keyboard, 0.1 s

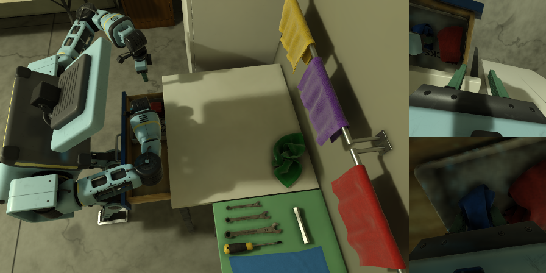R -277 1193 634, 0 100 0, -14 0 99, 45. L -290 1031 844, 0 100 1, -12 -1 99, 50. Base. Camera 1212, -1 90 45, 100 1 0

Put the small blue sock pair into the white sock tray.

-
